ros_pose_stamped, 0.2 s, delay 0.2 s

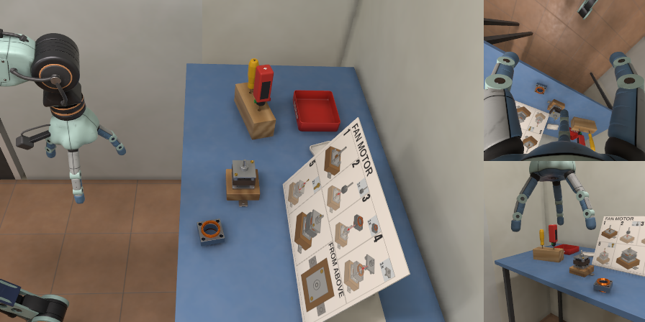R 354 120 280, 0 -1 -100, -24 97 -1, 142, tips 0 -82 147, 71 41 147, -71 41 147. Base. Camera 700 -459 998, -3 67 -74, 99 12 7
pose: {position: {x: 0.3545, y: 0.1196, z: 0.2801}, orientation: {x: 0.119, y: -0.993, z: 0.005, w: 0.003}}
gripper: {position: 0.1421}
thumb: {thumb_x: 0.0000, thumb_y: -0.0818, thumb_z: 0.1467}
index: {index_x: 0.0707, index_y: 0.0408, index_z: 0.1467}
middle: {middle_x: -0.0707, middle_y: 0.0408, middle_z: 0.1467}
base: {forward: 0.0000, left: 0.0000, turn_left: 0.000}

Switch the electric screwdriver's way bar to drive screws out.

pose: {position: {x: 0.3483, y: 0.2211, z: 0.2713}, orientation: {x: 0.160, y: -0.987, z: 0.001, w: 0.002}}
